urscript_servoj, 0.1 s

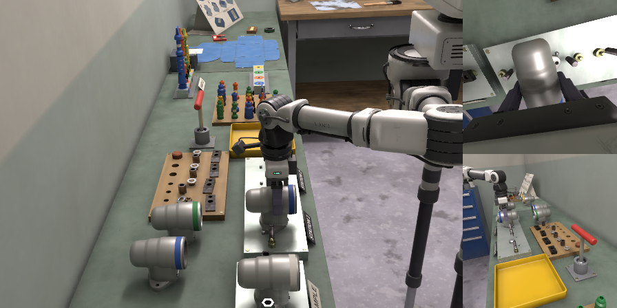R joints -89 101 90 133 82 82 -45, 567 130 88, 0 0 -100, 1 -100 0, 64. Torso joints 624. Base. Camera 600 1145 746, 6 -88 -46, -100 -4 -5
servoj([-1.5485, 1.7658, 1.5727, 2.3214, 1.4301, 1.4331, -0.7781])
rq_move(107)
set_torso([0.624])
set_base([0.000, 0.000, 0.0000])

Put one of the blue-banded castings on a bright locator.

servoj([-1.5492, 1.7645, 1.5747, 2.3231, 1.4347, 1.4300, -0.7793])
rq_move(130)
